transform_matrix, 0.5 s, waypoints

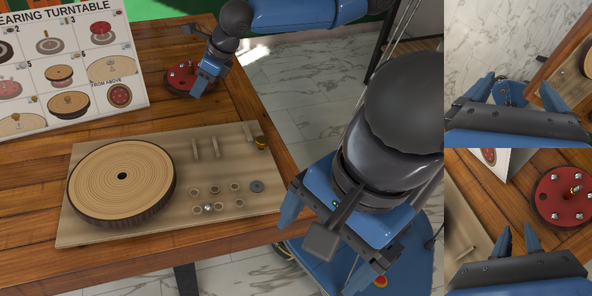R 410 -390 73, 29 -34 -89, -74 -67 1, 29. L 553 158 211, 10 -9 -99, 9 -99 10, 94. Base. Camera 760 265 584, -38 -60 -70, -84 55 -1
right matrix: 0.601 -0.743 0.294 0.410 -0.663 -0.669 -0.336 -0.390 0.447 0.007 -0.895 0.073; gripper: 0.029
left matrix: 0.991 0.086 0.101 0.553 0.095 -0.992 -0.088 0.158 0.093 0.097 -0.991 0.211; gripper: 0.094
base: 0.000 0.000 0.000

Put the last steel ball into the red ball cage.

right matrix: 0.829 -0.350 0.435 0.498 -0.308 -0.937 -0.167 -0.231 0.466 0.004 -0.885 0.075
